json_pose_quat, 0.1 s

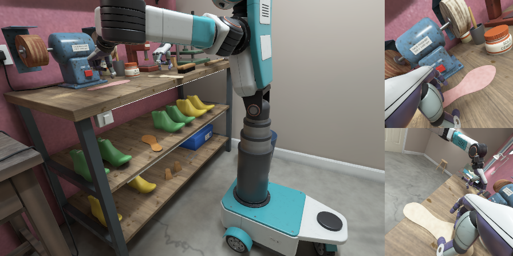R 491 33 881, -9 10 -99, -3 99 11, 38, tips 15 9 115, 15 86 116, 7 37 86, -8 32 78, -18 32 71. L 576 326 893, 12 -10 -99, -99 -1 -12, 38, tips 15 -9 115, 15 -86 116, 7 -37 86, -8 -31 78, -18 -32 70. Camera -234 876 1021, 51 -76 -41, -84 -54 -6
{"right": {"position": [0.491, 0.033, 0.881], "rotation": [0.045, 0.017, -0.997, -0.052], "gripper": 0.038, "thumb": [0.015, 0.009, 0.115], "index": [0.015, 0.086, 0.116], "middle": [0.007, 0.037, 0.086], "ring": [-0.008, 0.032, 0.078], "little": [-0.018, 0.032, 0.071]}, "left": {"position": [0.576, 0.326, 0.893], "rotation": [0.008, -0.706, 0.704, -0.081], "gripper": 0.038, "thumb": [0.015, -0.009, 0.115], "index": [0.015, -0.086, 0.116], "middle": [0.007, -0.037, 0.086], "ring": [-0.008, -0.031, 0.078], "little": [-0.018, -0.032, 0.070]}}

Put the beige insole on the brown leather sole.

{"right": {"position": [0.479, 0.034, 0.868], "rotation": [0.017, 0.008, -1.000, -0.018], "thumb": [0.015, 0.008, 0.115], "little": [-0.018, 0.033, 0.071]}, "left": {"position": [0.576, 0.327, 0.893], "gripper": 0.037, "little": [-0.018, -0.033, 0.071]}}
